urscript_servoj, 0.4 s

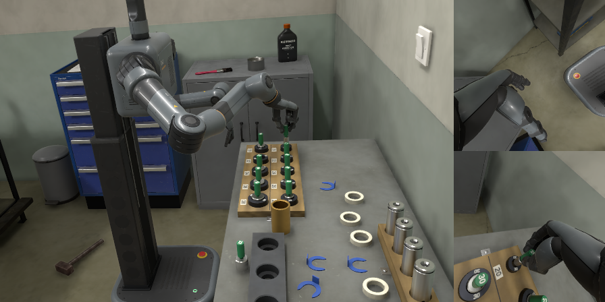R joints 42 54 -53 122 43 -62 37, 543 -51 956, 4 3 -100, 80 60 5, 8, tips 16 33 123, 24 56 124, 6 58 124, -14 43 57. L joints -32 18 -8 132 8 -100 8, 239 316 776, -62 9 -78, -78 -5 62, 96, tips 17 13 122, 29 -106 123, 6 -107 125, -18 -107 121. Torso joints 674. Base. Camera 492 -1485 1543, -10 90 -42, 99 8 -8
servoj([0.7295, 0.9358, -0.9260, 2.1370, 0.7428, -1.0809, 0.6440]) # right
rq_move(233) # right
set_thumb([0.016, 0.033, 0.123]) # right
set_index([0.024, 0.056, 0.124]) # right
set_middle([0.006, 0.058, 0.124]) # right
set_ring([-0.014, 0.043, 0.057]) # right
servoj([-0.5623, 0.3170, -0.1436, 2.3062, 0.1416, -1.7461, 0.1396]) # left
rq_move(0) # left
set_thumb([0.017, 0.013, 0.122]) # left
set_index([0.029, -0.106, 0.123]) # left
set_middle([0.006, -0.107, 0.125]) # left
set_ring([-0.018, -0.107, 0.121]) # left
set_torso([0.674])
set_base([0.000, 0.000, 0.0000])

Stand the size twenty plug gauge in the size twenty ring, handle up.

servoj([0.7021, 0.9251, -0.9402, 2.1205, 0.7091, -1.0495, 0.6430]) # right
rq_move(255) # right
set_thumb([0.018, 0.055, 0.114]) # right
set_index([0.023, 0.045, 0.119]) # right
set_middle([0.006, 0.046, 0.118]) # right
set_ring([-0.013, 0.043, 0.057]) # right
set_base([0.000, 0.000, 0.0004])
